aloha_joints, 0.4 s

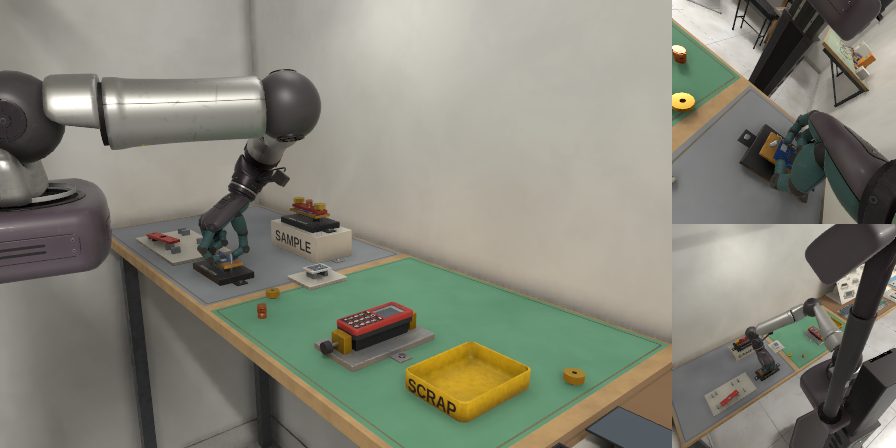R joints 9 89 72 87 -56 90 -121, 376 234 30, 1 0 -100, -97 -24 -1, 16, tips 17 25 107, 17 67 108, 6 45 63, -10 43 56, -22 41 51. Torso joints 774. Base. Camera 114 -811 379, 42 87 -25, 90 -44 -1
[0.150, 1.554, 1.265, 1.512, -0.979, 1.575, -2.115, 0.17, 0.017, 0.025, 0.107, 0.017, 0.067, 0.108, 0.006, 0.045, 0.063, -0.010, 0.043, 0.056, -0.022, 0.041, 0.051, 0.774, 0.000, 0.000, 0.000]

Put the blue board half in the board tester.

[0.150, 1.555, 1.265, 1.512, -0.979, 1.576, -2.115, 0.22, 0.017, 0.021, 0.108, 0.017, 0.071, 0.108, 0.006, 0.045, 0.063, -0.010, 0.043, 0.057, -0.022, 0.041, 0.051, 0.774, 0.000, 0.000, 0.000]
